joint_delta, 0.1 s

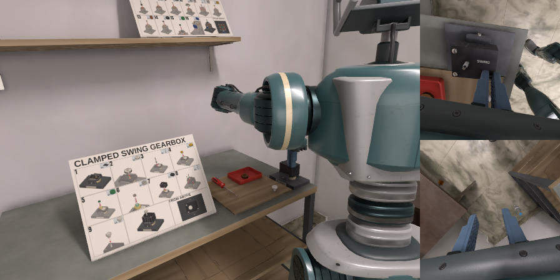R joints 115 54 -123 120 -83 73 -120, 390 -228 179, -1 0 -100, -2 100 0, 40. L joints 90 25 -108 98 -93 72 12, 440 75 97, 1 0 -100, -88 -47 0, 6. Torso joints 487. Base. Camera -549 346 530, 95 6 -30, 5 -100 -6

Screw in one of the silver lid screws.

L500499500499501501209498 B500500500
